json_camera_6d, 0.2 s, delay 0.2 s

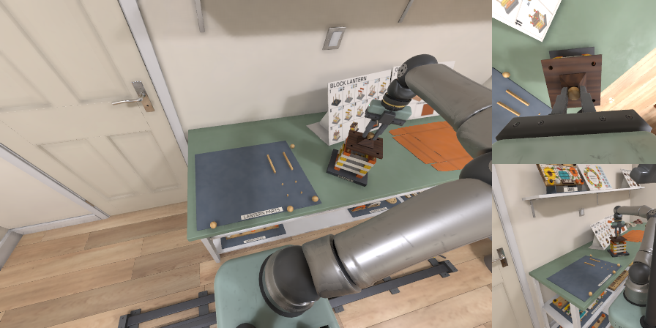R 470 -109 619, 1 65 76, 88 35 -32, 23. Base. Camera 588, 0 -66 -75
{"arm": {"position": [0.470, -0.109, 0.619], "rotation": [0.478, -0.668, 0.570, 0.878, 0.354, -0.321], "gripper": 0.023}, "base": [0.000, 0.000, 0.000]}

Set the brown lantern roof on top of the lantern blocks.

{"arm": {"position": [0.470, -0.107, 0.622], "rotation": [0.478, -0.668, 0.570, 0.878, 0.355, -0.320], "gripper": 0.000}, "base": [0.000, 0.000, 0.000]}
